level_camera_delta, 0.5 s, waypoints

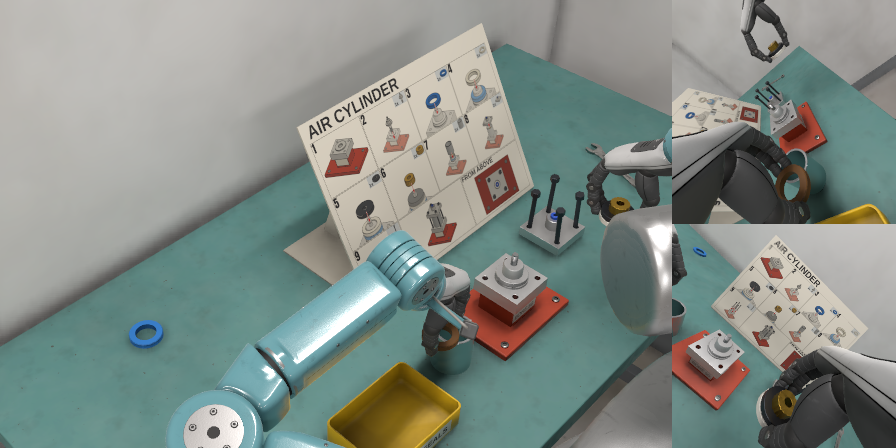R 401 832 977, 0 100 0, -70 0 72, 42, tips 14 18 125, 25 75 126, 7 75 125. L 142 895 808, 0 100 1, -49 0 -87, 43, tips 15 -18 124, 21 -76 125, 4 -75 125. Base. Camera 1005, 0 66 75, 100 0 0

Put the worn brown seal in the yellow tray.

R500500500500500500485t501514498i498493499m500494499 L429537413499531500485t501487498i500509498m500504499 B500500500
